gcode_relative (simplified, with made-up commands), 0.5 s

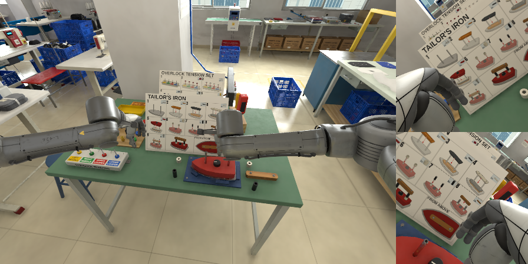R 662 -2 171, 0 0 -100, 100 2 0, 46, tips 13 20 134, 25 82 136, 7 82 136, -11 43 72. L 629 330 202, 0 0 -100, -100 0 0, 52, tips 13 -17 134, 26 -85 135, 7 -85 135, -11 -43 71. Base. Head 8 40. Camera 141 14 688, 75 10 -65, 14 -99 0

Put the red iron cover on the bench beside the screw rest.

T1 G91 G1 X0.0 Y1.8 Z-1.8 A-0.1 B-0.2 C-0.8 S45.8
